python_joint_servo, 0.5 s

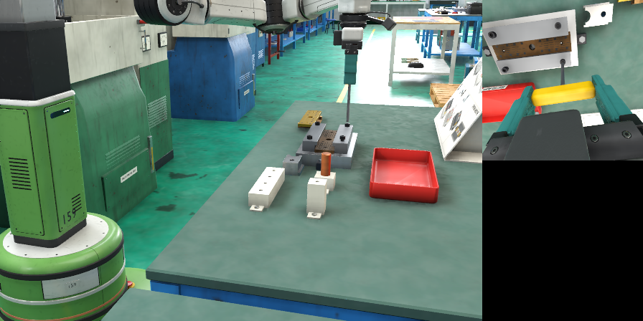R joints -62 82 76 97 -83 -105 142, 789 108 188, 0 0 -100, -8 100 0, 83. Torso joints 393. Base. Camera 911 -1238 398, -28 91 -31, 96 29 -1
arm.servo_j([-1.074, 1.428, 1.321, 1.691, -1.454, -1.834, 2.473])
arm.gripper.move(0.083)
torso.move(0.393)
base.move(0.000, 0.000, 0.000)

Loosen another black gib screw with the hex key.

arm.servo_j([-1.080, 1.427, 1.352, 1.691, -1.451, -1.805, 2.301])
arm.gripper.move(0.073)
torso.move(0.394)
